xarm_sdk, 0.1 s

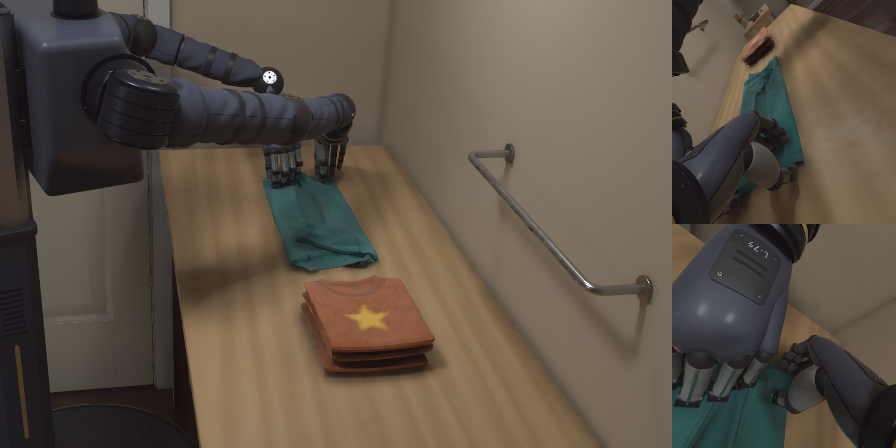R 640 149 18, -1 -1 -100, 44 90 -2, 34, tips 15 22 124, 21 71 125, 4 71 125, -12 72 122, -28 73 109. L 528 175 16, -1 -5 -100, 18 98 -5, 34, tips 15 -22 124, 21 -72 125, 4 -71 125, -13 -72 122, -28 -74 109. Camera -372 -1442 864, 49 74 -46, 85 -52 7
right.set_servo_cartesian([640.5, 149.2, 17.5, -179.1, -0.2, 153.6])
right.set_gripper_position(299)
right.move_thumb(15.3, 22.4, 124.2)
right.move_index(20.8, 71.3, 125.1)
right.move_middle(4.0, 71.2, 125.2)
right.move_ring(-12.2, 71.6, 122.1)
right.move_little(-27.8, 73.4, 109.0)
left.set_servo_cartesian([527.8, 174.8, 16.4, -176.9, -0.2, 169.5])
left.set_gripper_position(303)
left.move_thumb(14.9, -22.3, 123.7)
left.move_index(21.1, -71.8, 124.6)
left.move_middle(3.6, -71.4, 125.1)
left.move_ring(-12.5, -72.0, 121.9)
left.move_little(-27.9, -73.8, 109.0)

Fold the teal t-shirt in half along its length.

right.set_servo_cartesian([640.6, 149.3, 14.3, -179.1, -0.2, 153.6])
right.set_gripper_position(304)
right.move_thumb(15.2, 22.1, 124.3)
right.move_index(20.8, 71.4, 125.0)
right.move_middle(4.0, 71.8, 125.2)
right.move_little(-27.8, 73.5, 109.0)
left.set_servo_cartesian([528.3, 175.1, 13.7, -176.9, -0.2, 169.5])
left.set_gripper_position(233)
left.move_thumb(15.9, -31.4, 122.7)
left.move_index(21.1, -68.8, 124.6)
left.move_middle(3.6, -69.4, 125.1)
left.move_ring(-12.5, -67.0, 121.9)
left.move_little(-27.9, -68.8, 109.0)
